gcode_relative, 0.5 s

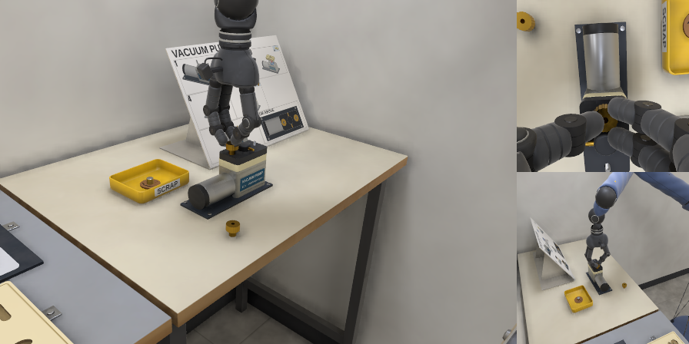R 781 -87 134, 0 0 -100, 99 16 0, 3, tips 0 -11 172, 15 14 176, -15 16 176. Base. Camera 71 351 444, 74 -53 -42, -56 -83 5

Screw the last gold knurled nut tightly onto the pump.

G91 G1 X0.1 Y0.1 Z10.6 A0.1 B0.1 C17.5 S32.7
M100 (thumb) 0.0 -3.0 -0.1
M100 (index) 0.0 3.4 0.6
M100 (middle) 0.0 2.8 0.7
